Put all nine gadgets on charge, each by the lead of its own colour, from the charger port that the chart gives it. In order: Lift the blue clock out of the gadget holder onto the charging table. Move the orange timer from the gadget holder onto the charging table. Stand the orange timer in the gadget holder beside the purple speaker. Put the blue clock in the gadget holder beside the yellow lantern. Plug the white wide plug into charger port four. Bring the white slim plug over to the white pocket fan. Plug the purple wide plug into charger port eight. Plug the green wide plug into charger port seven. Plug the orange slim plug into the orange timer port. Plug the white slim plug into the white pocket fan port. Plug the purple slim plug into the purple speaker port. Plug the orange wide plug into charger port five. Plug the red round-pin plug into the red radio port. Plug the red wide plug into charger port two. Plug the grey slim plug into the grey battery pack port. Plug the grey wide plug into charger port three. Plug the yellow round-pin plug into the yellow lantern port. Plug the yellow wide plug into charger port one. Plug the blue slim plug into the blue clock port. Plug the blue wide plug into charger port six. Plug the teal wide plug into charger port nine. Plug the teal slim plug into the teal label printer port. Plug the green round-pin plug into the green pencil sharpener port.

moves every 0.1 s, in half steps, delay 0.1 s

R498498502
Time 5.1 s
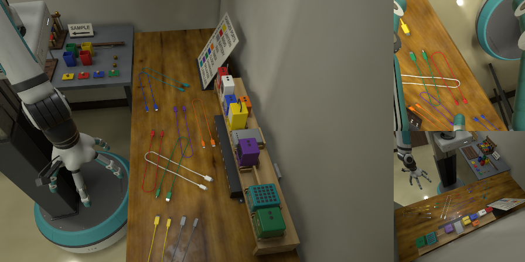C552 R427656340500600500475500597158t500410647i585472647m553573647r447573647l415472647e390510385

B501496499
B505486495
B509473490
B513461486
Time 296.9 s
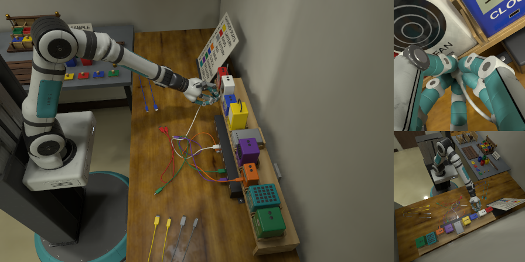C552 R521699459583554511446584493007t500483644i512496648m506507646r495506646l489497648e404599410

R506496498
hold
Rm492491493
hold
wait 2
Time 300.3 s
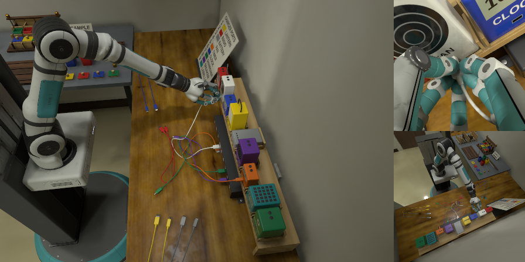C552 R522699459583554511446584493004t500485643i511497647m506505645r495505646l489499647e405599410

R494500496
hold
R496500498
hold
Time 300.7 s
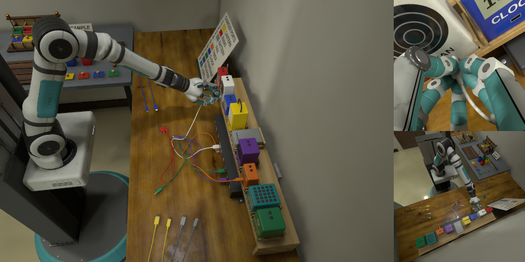C552 R522699459583554511446584493004t500485643i511497647m506505645r495505646l489498647e405599410

hold
R500500498
R502500498i469510476l531508477
Rt500508495i478507483m488486486r512485485l522505484
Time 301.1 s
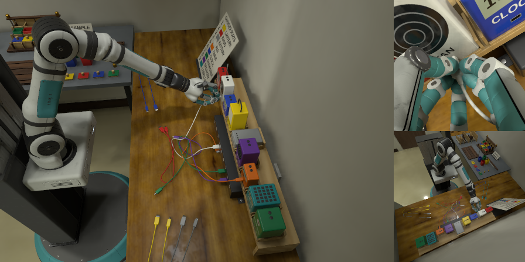C552 R522699459583554511446584493004t500485643i511497647m506505645r495505646l489498647e405599410

Rt500500501i495501494m498501497r501500496l504499495
Rt500494503i508497499m506511501r493511500l492495499
Rt500494504i510496500m507512502r492513501l490495500
Rt500493504i510496501r493511502l489495501
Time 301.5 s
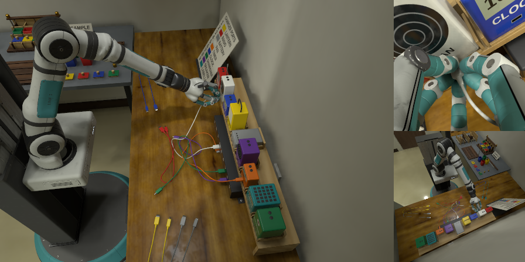C552 R522699459583554511446584493023t500479646i518494646m511515646r489515646l482494646e405599410

Rt500496502i506498501m503505501r496506501l494498501
Rt500499500i502500500r499502500l498499500
Rt500498500i501500500m501502500r499501500
R500492498t500497500l499500500
R498488498i501499500
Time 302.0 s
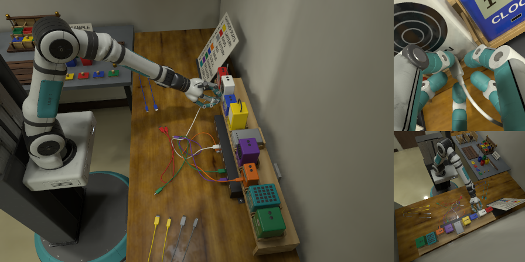C552 R522699459583555511446584493029t500477647i522493647m513518646r487519646l478493646e405599410

R494482498t500496500i502499500m501502500r499501500l498499500
R488474498t500496500r499502500
R484464496t500497500i503499500m502503500r498503500l497499500
R482458496t500499500
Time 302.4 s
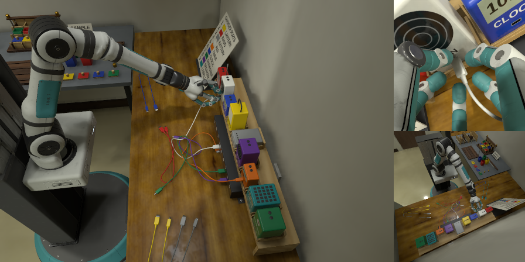C552 R521695459583554511446584493035t500473646i524492647m514520647r486520646l477492646e401597407

R486472496
R494488498
hold
hold
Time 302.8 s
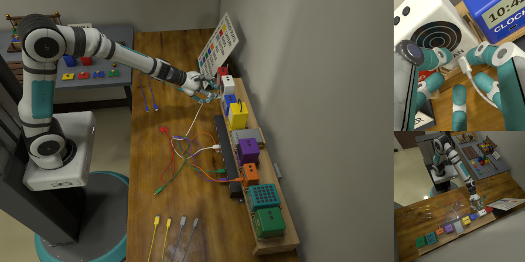C552 R519690459583554511446584493038t500473647i526492647m516522647r484522646l474492646e399596406

R478498491496494500500t500498500i502499500m501501500r499502500l498499500
R458498485490486500500t500495500i505498500m503504500r497504500l495498500
R448496481478468499500t500494500i506498500m504505500r496505500l494498500
R449498479466452501500
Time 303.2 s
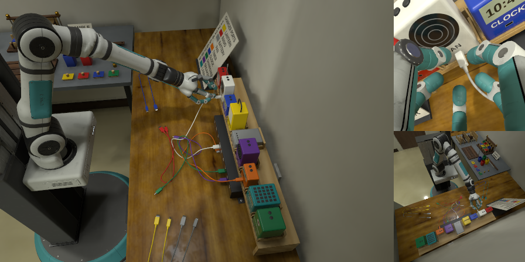C552 R513690457582555515447583484044t500469647i528491647m517524647r483524646l472491646e393593402

R451500477462448501500i503499500l497499500
R457500479460448499500
R463500477460448499500
R465500475460448499500
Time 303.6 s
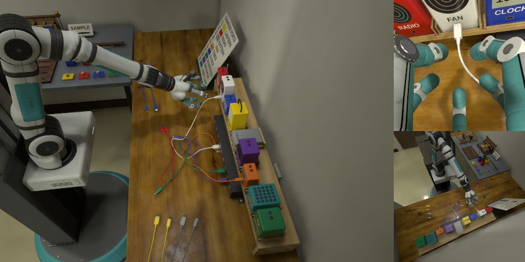C552 R503690453574561528462572442051t500466647i532489647m520527647r480527646l468489646e385591395

R469500473460446497500
R473502471462446495500
R475504469464444493500
R479504467466442493500
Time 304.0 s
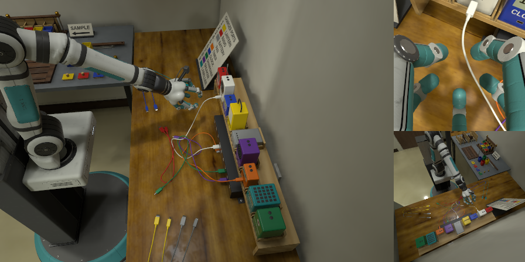C552 R495691447561570538499548412051t500466647i532489647m520527647r480527646l468489646e380590391

R481504468466444493500
R483502466464446495500
R487502466462446497500
R491504464460446497500
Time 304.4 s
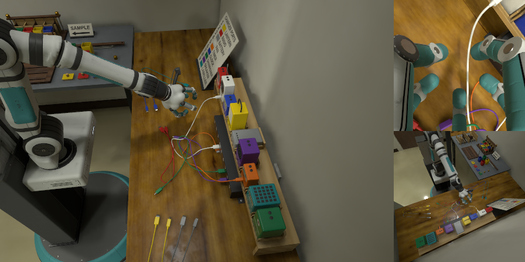C552 R492692441549577541534526410051t500466647i532489647m520527647r480527646l468489646e379590390

R491506464460446499500
R493506466462446503500
R493508466460448505500
R493512466460448505500
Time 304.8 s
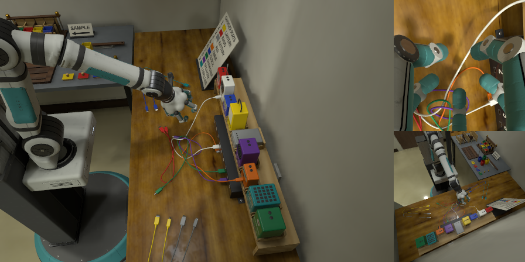C552 R490694434533588534569501428051t500466647i532489647m520527647r480527646l468489646e383590390

R491514468460448507500
R491518468460450511500
R489526472460450513500
R487534474462452515500
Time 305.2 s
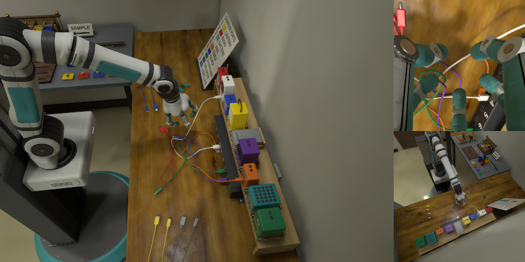C552 R487698426518597515592489462051t500466647i532489647m520527647r480527646l468489646e390591393

R487534480472464513500
R488532486482478510500
R492520492
R496506496498498502500
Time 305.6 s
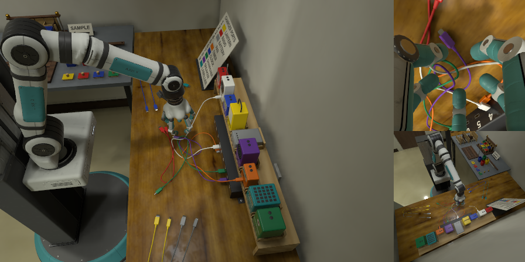C552 R485706422507600499599493487051t500466647i532489647m520527647r480527646l468489646e396593395

hold
hold
R494520498500508504500t500502500i498501500m499499500r501499500l501501500
R490542496502514506500t500505500i495502500m497496500r503496500l504502500
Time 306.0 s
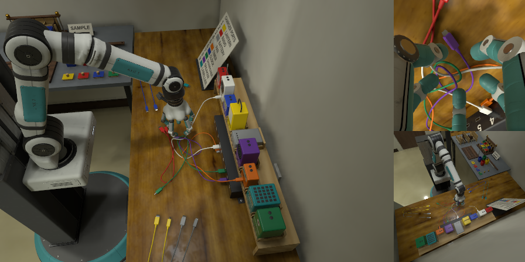C552 R485707422507600499599493486051t500466647i532489647m520527647r480527646l468489646e397594396

R492546496502510504500
R496536496t500505500i495502500m497496500r503496500l505501500
R498524498500500500500t500505500i495502500m497496500r503496500l504501500
R500516498l504501500
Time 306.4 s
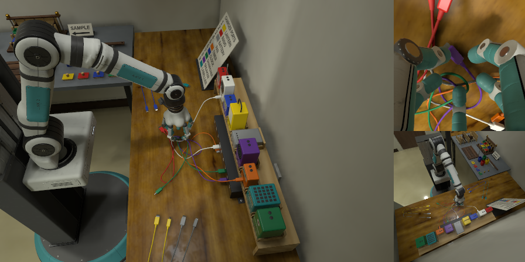C552 R483716422504600499598496480041t500472647i527491647m517523647r483523646l473491646e401595397

R500510498t500503499i495502498m497495498r503496498l504501499
R498508498t500511495i485505493m490487493r509487493l514504494
R498508498t500501500i499500500m500499500r500500501l499499501
R498508498t500504499i495501498m497496498r503496498l505501498
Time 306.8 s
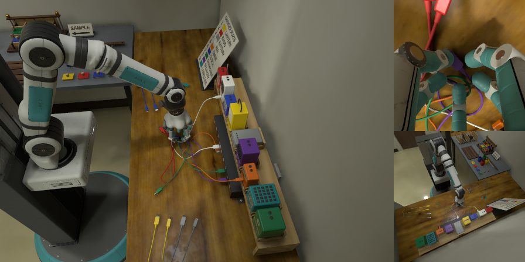C552 R484718422504600499598496480021t500480644i517495643m511514643r489515643l482494643e403596397

Rt500494503i507497504m504506504r496506504l493497504
Rr497504502l493498504
Rt500494502l492497504
Rt500498501l494498503
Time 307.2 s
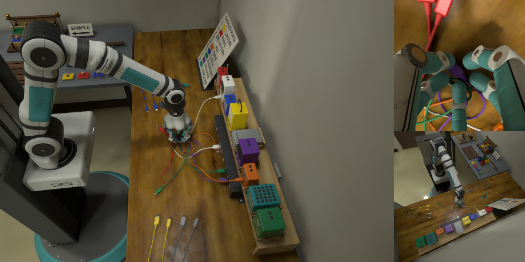C552 R484719422504600499598496480031t500475647i522492647m514519647r486518646l477493647e403596397

Ri501500500m501501500r499502501l496498502
Rt500501500r499502501l497498501
R498500498r499503501
hold
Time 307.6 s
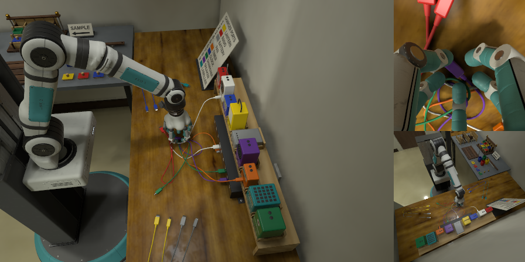C552 R484719422504600499598496480033t500475647i523492647m514520647r486519646l474492648e403596397

Rl499498500
Rr499502501
Rl500498500
Rl500498500
Rr499502501
R498500498l501498500
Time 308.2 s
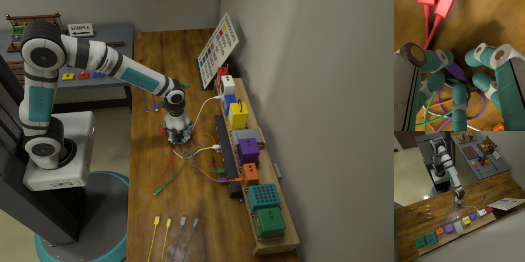C552 R484720422504600499598496480033t500475647i523492647m514520647r485520647l475492647e403596397

R496502498t500500499
hold
hold
hold
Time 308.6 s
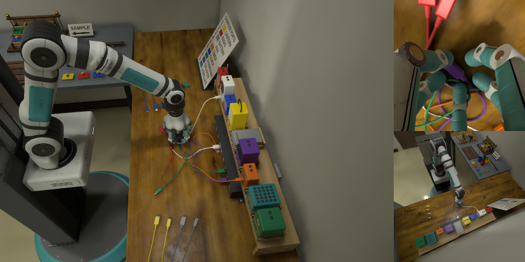C552 R483720422504600499598496480034t500475646i523492647m514520647r486521647l476492647e403596397

Rt500500501l500499500
R498500498
R496504498502500506500r498501500
R494506500504500510500
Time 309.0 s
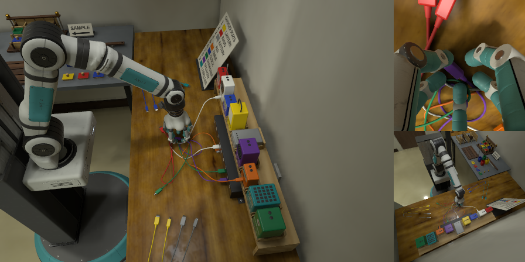C552 R483720422501600500598499480034t500476647i523492647m515520647r486521647l476493646e404596398

R494504500502500508500l500498500
R496502498r498500501
hold
Rl500497501
R496502498r498499501
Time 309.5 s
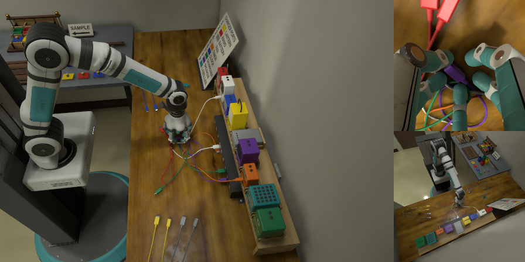C552 R483721422499600500598501481034t500475647i523492647m515520647r486521647l477493646e405597398

R494502498
R492502498l499497501
hold
hold
Rr497499500
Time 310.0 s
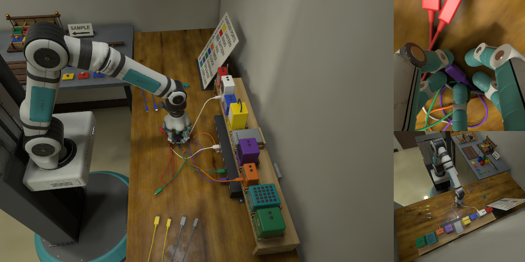C552 R482721422499600500598501481034t500475647i523492647m515520647r486521647l477493646e405597398

R496494498
R498486498l499496501
R500480498r497499501l499497501
R502480498
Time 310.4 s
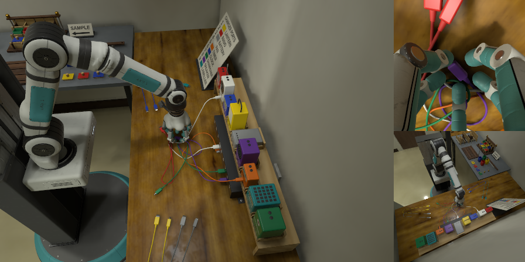C552 R482719422499600500598501481034t500475647i523492647m515520647r484519647l477490647e404596397

R500486498r501500500l500502500
hold
Rr502501499l500503499
hold
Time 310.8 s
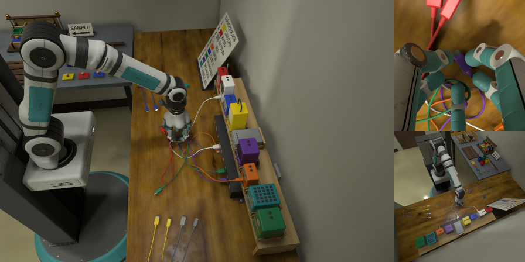C552 R482717422498600500598502480034t500475647i523492647m515520647r484519647l476491647e403596397

hold
hold
hold
hold
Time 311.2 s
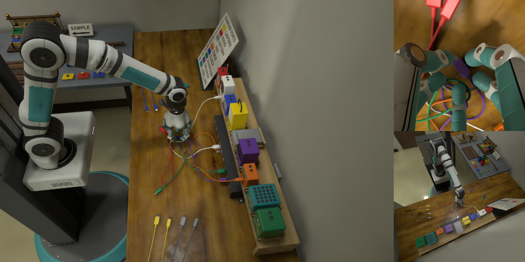C552 R482717422498600500598502480034t500475647i523492647m515520647r485520646l476493646e403596397

R512496498500508494500
R522496499498514490500
R516502498498510492500
R504508498
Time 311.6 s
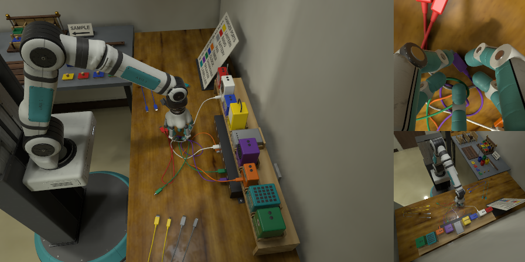C552 R485717422503600499597497474034t500475647i523492647m515520647r485520646l476493646e404596397

R498508496
R498508498
R498508498
R498508498
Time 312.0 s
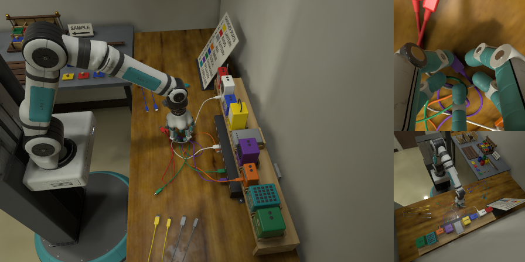C552 R486719422504600499596496474033t500475647i523492647m515520647r485520646l476493646e404597398

hold
hold
Rt500499500r500500501
R500498498
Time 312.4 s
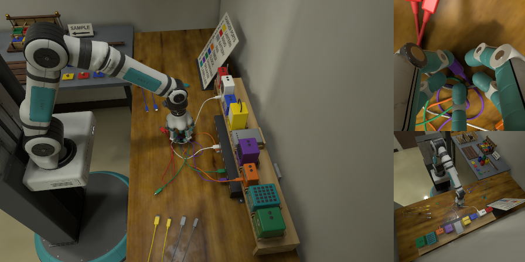C552 R486719422503600499596496474033t500476647i523492647m515520647r485520646l476493646e405597398

R500492498
R498484498
R498480498
R498480498
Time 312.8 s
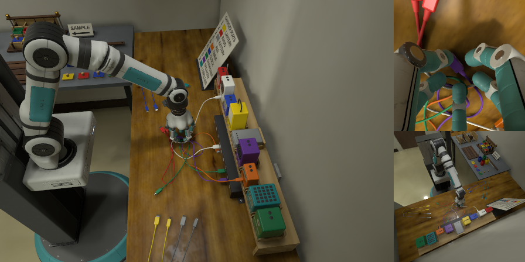C552 R486717422504600499596496474033t500475647i523492647m515520647r485520647l476493646e403596397

hold
hold
hold
hold
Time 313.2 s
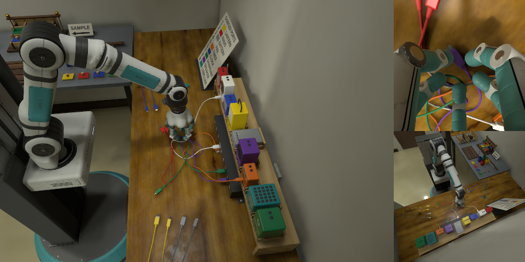C552 R486716422504600499596496474034t500475647i523492647m515520647r485520647l476493646e403596397

R498496498
hold
hold
R504502498500504500500
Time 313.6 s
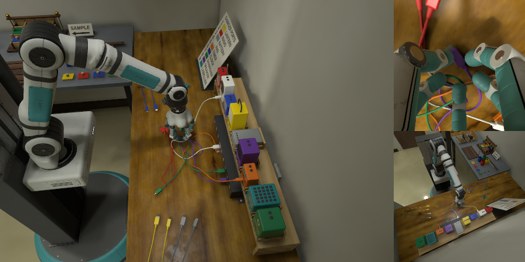C552 R486715422504600499596496474034t500475647i523492647m515520647r485520647l476493646e403596397

R506506498500508500500
R504508498
R500508498
R498508498
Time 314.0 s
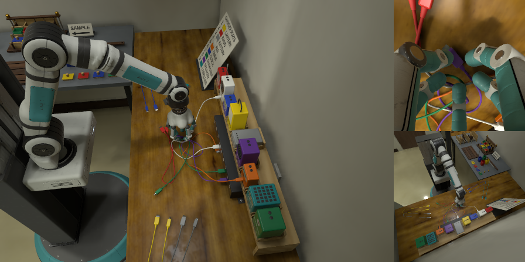C552 R487717422503600499595496470033t500475647i523492647m515520647r485520647l476493646e404597398

R498508498
R500508498
R500508498
Rr500501500
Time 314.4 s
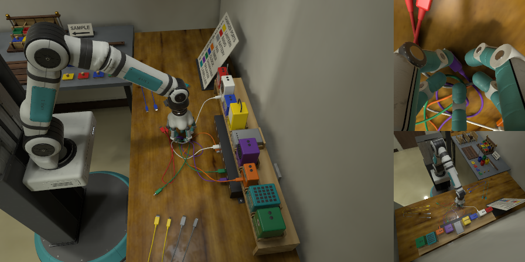C552 R487719422503600499595497471033t500476646i523492647m515520647r486520647l476493646e405597398

hold
Rr500501499
hold
hold
Rt500499501r499500501
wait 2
R498504500
R496504500
hold
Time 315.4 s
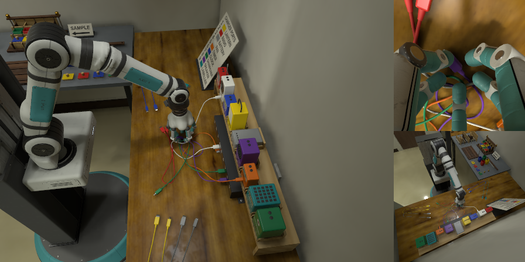C552 R486719422503600499596497471032t500477646i523492647m515520647r485520647l476493646e405597398

Rt500497502
Rr500501500
hold
Rt500496502
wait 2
R496504498t500495502
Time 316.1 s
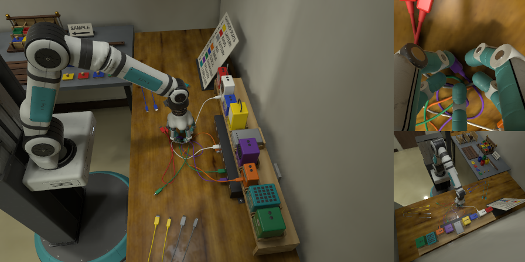C552 R486719422503600499596497471032t500477646i523492647m515520647r486520646l476493646e405597398

R496504500
R496504500
Rt500494502
hold
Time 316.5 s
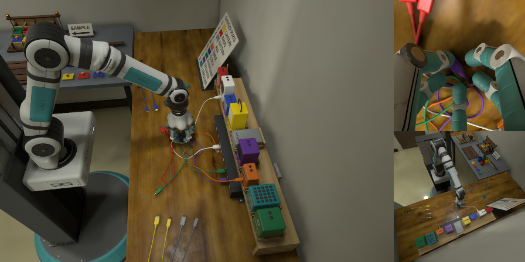C552 R486719422503600499596497471032t500477646i523492647m515520647r486520646l476493646e405597398

Rt500494502
Rt500494502
Rt500494502
Rr499500501
